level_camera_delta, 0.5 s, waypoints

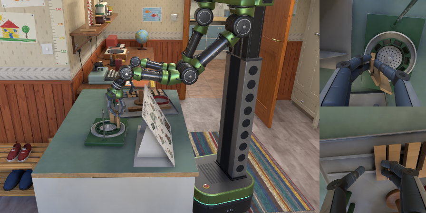R -234 747 2014, 0 100 0, 97 0 24, 36, tips 0 -27 146, 12 26 147, -12 26 146. L -222 670 1445, 10 98 -20, -99 10 -3, 3, tips 0 9 144, 12 -11 146, -12 -11 146. Base. Camera 790, 1 39 92, 100 -2 0

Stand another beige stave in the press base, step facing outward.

R480503495500500500499t500500500i500498500m500500500 L499501500500500500497t500479489i500522488m500521489 B500500500
